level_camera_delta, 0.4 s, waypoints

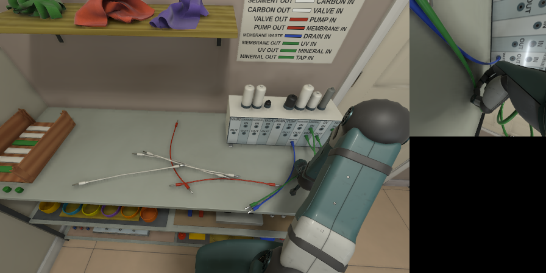R 482 757 449, 67 74 8, -15 3 99, 0, tips 18 39 106, 19 53 108, 7 44 64. Base. Head 2 48. Camera 1559, 0 74 67, 100 0 0

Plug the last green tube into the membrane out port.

R495501491500502503501t504522483i505478483m500501500 B500500501 E499500
